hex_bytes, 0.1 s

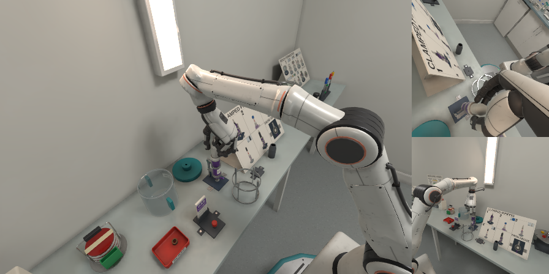R -5 494 568, -33 94 8, 91 34 -23, 34, tips 21 39 176, 34 93 178, 8 94 177, -14 61 80, -32 59 73. Base. Camera 702, -5 60 79, 100 9 0

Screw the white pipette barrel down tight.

8017F57FF804724591BB880080080080080080080D7FA8008018077E580A7E380A800800800
